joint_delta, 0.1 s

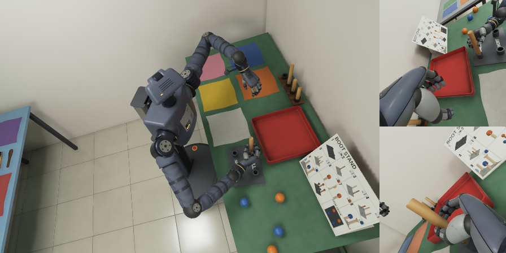R joints 53 44 -96 100 56 24 90, 467 15 122, -20 98 0, 98 20 0, 17, tips 15 30 124, 23 63 125, 7 62 125, -10 43 56, -22 42 51. L joints 106 90 -91 131 -85 65 -172, 404 291 273, 0 1 -100, -81 58 0, 50, tips 14 -14 124, 21 -79 126, 4 -79 125, -12 -80 122, -28 -82 110. Torso joints 698. Base. Camera 599 -632 1489, -33 43 -84, 93 31 -21

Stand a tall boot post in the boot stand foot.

R497497497493496506501485t502526490i498488496m499487494r500500500l501499501 L500500500499500500500501t500500500i500500499m500500500r500500500l500500500 B500500500
